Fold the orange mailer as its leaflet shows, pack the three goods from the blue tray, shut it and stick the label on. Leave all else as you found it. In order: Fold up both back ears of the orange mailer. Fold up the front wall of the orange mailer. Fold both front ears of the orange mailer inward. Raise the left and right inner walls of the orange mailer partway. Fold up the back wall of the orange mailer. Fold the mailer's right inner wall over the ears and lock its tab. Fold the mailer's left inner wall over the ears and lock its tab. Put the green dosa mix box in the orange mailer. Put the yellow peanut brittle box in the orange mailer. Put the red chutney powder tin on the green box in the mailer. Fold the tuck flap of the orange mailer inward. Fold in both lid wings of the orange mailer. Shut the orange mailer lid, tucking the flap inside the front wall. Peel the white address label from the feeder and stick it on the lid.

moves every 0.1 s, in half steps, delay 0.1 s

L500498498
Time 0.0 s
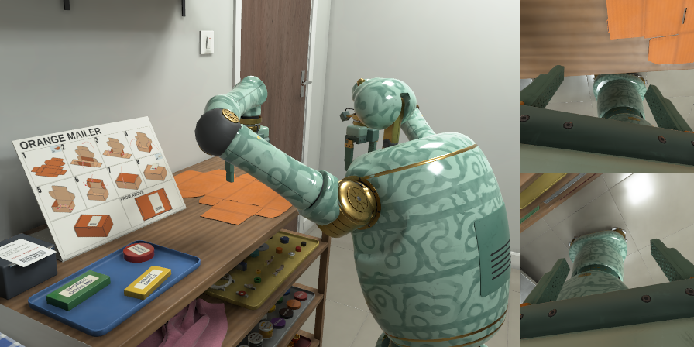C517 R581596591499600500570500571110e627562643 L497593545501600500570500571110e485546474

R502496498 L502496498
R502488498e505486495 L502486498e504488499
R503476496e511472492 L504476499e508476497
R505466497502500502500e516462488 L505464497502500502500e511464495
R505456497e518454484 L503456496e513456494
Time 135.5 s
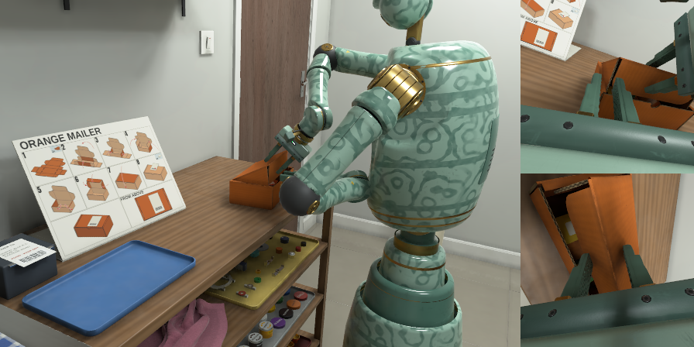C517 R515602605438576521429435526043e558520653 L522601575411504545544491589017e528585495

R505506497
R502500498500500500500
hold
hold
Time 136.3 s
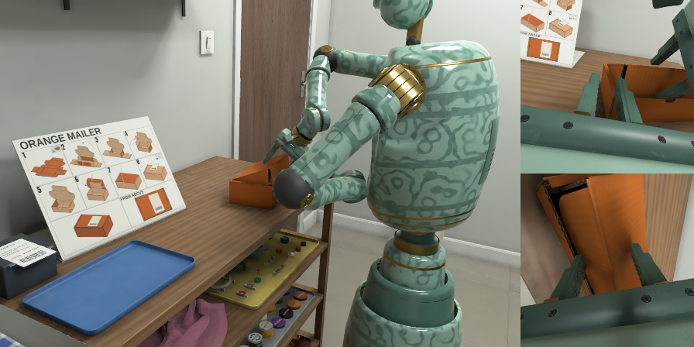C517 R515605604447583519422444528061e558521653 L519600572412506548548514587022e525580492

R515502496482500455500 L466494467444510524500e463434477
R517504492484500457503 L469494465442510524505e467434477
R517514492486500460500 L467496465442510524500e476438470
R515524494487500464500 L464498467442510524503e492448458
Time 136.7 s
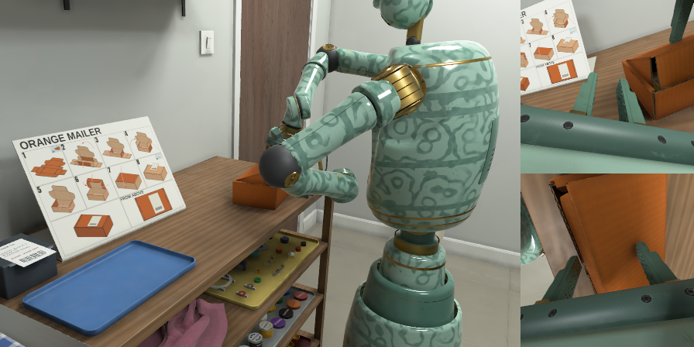C517 R518606604475597508409474532075e560520658 L512599564415512551548556568027e516566487

R511532495490500474500 L466496467444510524500e505456448
R506536499494500485500 L468496467446508523500e512462447
R504526499 L481496479466506513500e511476465
R502512500 L493498491487502506500e504492486
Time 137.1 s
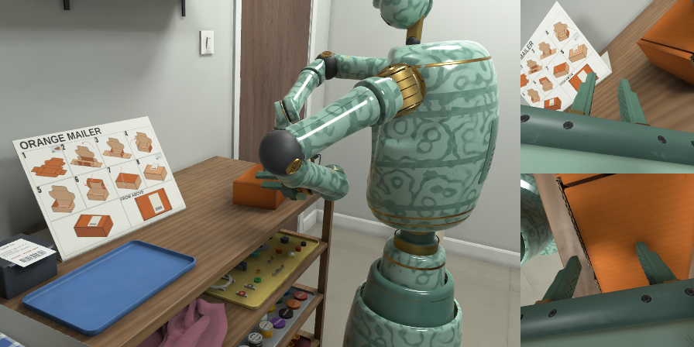C517 R520612603491600503406491533075e560526658 L505599558416518551541583538030e516556478

hold
hold
hold
hold
R499474510498508498497 L461498476492506497500e515456452
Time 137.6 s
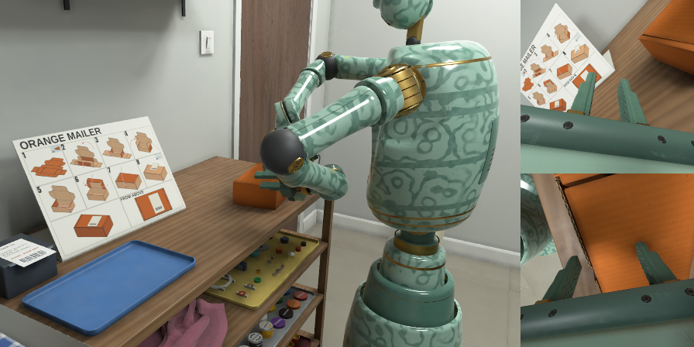C517 R520612603490599503406490533075e560526658 L505599557416518551540585535030e517555476

R493444523496520497492 L420496450482512495500e540422407
R484440540496536501500 L402490436479516495500e564414392
R480458556493550505493 L404490436479516495500e574436405
R477470565493558507500 L402492436478516497500
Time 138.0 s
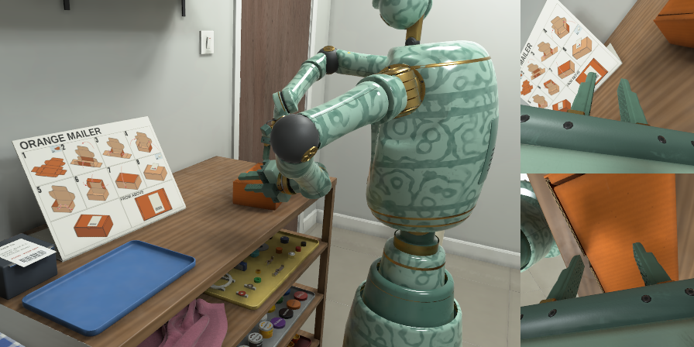C517 R518604607491600502411491545067e562521661 L492598549420525554544586525030e524544462

R474474567493558505494 L404494436480516497500
R475474565493558505500 L404492436480516495500
R475474563493558505494 L406494436479516493500
R477478565495558507500 L404500438479514493500
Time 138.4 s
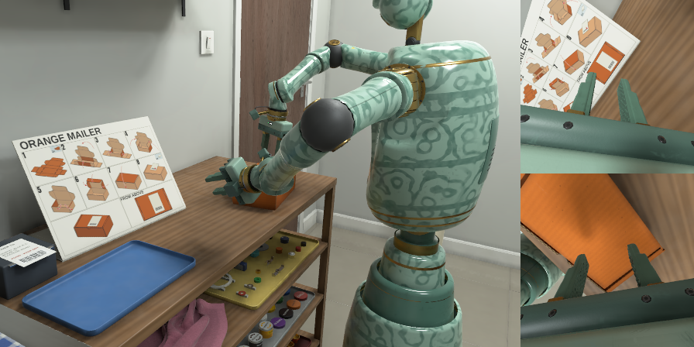C517 R513598621487599501438491578054e567516668 L472597536427536558548587507030e535535450

R477484563495554505494 L409508441480514495500
R483492546495540503500 L434510456486510496500
R490494525497524504500 L465508475492506497500
R496496516500514502500 L480504487496504497500
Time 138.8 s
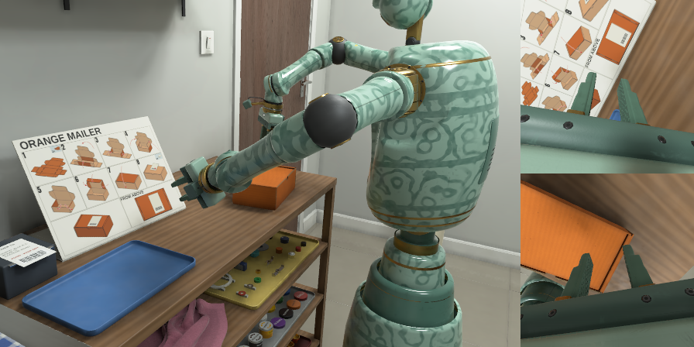C517 R508595633485599502471493595042e571514672 L454598524434546560551586490030e535534450

R496496516500512502500 L480504485496504499500
R494498515498512502500 L478506487496502499500
R494498515498514502500 L478508485496502499500e499522504
R496498516498514502500 L478506483496502499500e502526502
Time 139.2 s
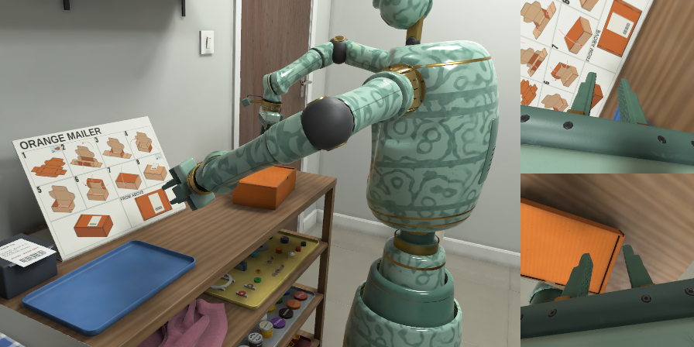C517 R506594636483599503481494598042e572513673 L449599521436549560552585486030e534536451

R496498516500514502500 L480506481494502497500
R492496525498522502494 L461504474492506499500
R484496544495540503500 L431508458486510498500
R477494561493552505494 L434512456486510496500
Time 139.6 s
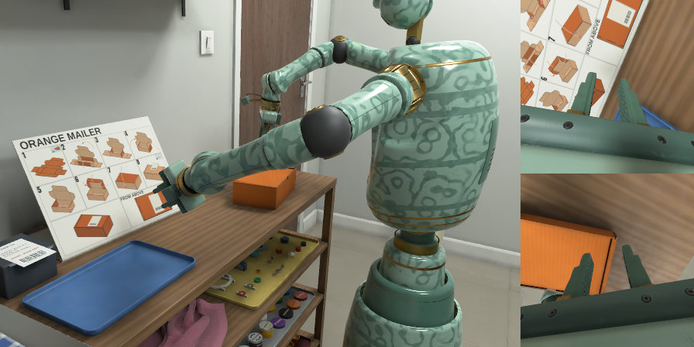C517 R505594640483598504493495600036e572513674 L443600517438552559552583481030e533540452

R474492567493558507500 L463504475
R482494552495546505500 L493500493498502500500
R494496527
hold
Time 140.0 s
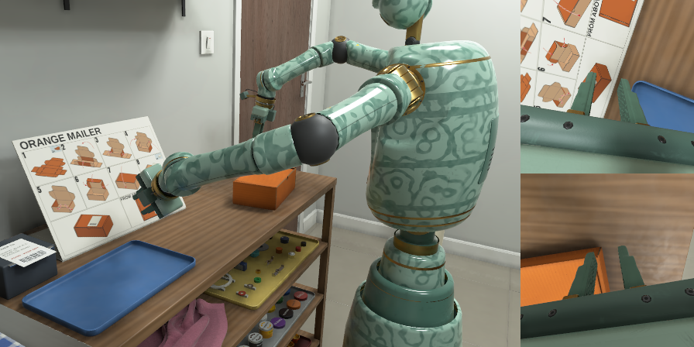C517 R500593652481598506530500595030e574513676 L435601511443557559552581473030e529544456

hold
hold
hold
hold
R500498498
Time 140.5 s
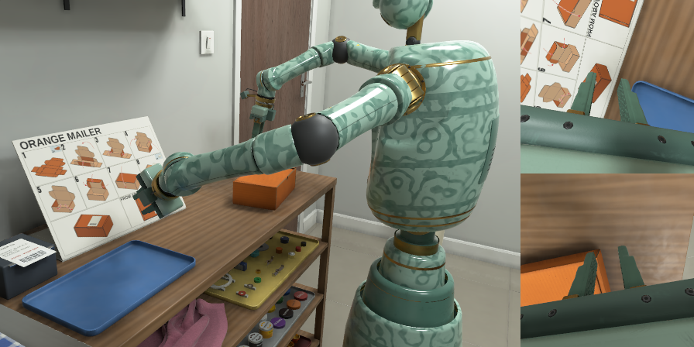C517 R500593653481598506532500595030e574513676 L435602511442557559552581473030e529544456

hold
hold
hold
B500502500
B501509500
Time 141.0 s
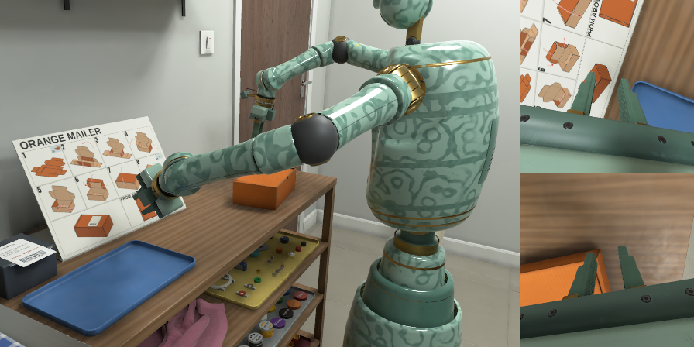C517 R500593653481598506532500595030e574513676 L435602511442557559552581473030e529544456

B501519500
B502529500
B502537500
B503544500
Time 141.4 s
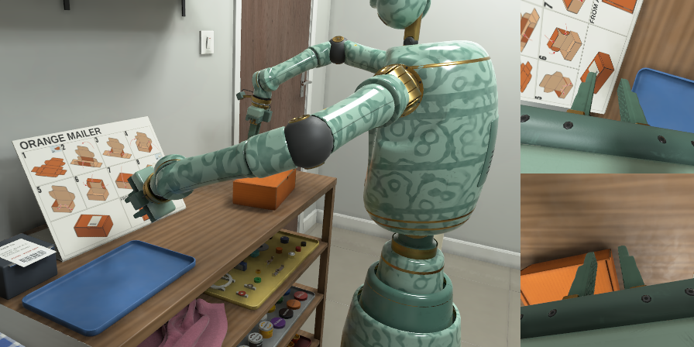C517 R496593645481598506531500595030e571513670 L431601503442557559552581473030e526544450

B503550500
B503554500
B503557500
B504557500
